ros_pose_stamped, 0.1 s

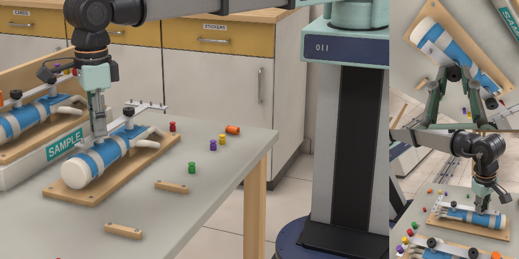R 784 -358 98, 0 0 -100, -69 -73 0, 24. Camera 1678 291 516, -84 -41 -37, -43 90 -2
pose: {position: {x: 0.7839, y: -0.3583, z: 0.0980}, orientation: {x: -0.930, y: 0.368, z: 0.001, w: 0.001}}
gripper: {position: 0.0243}

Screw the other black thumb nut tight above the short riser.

pose: {position: {x: 0.7840, y: -0.3584, z: 0.0980}, orientation: {x: -0.906, y: 0.423, z: 0.001, w: 0.001}}
gripper: {position: 0.0001}
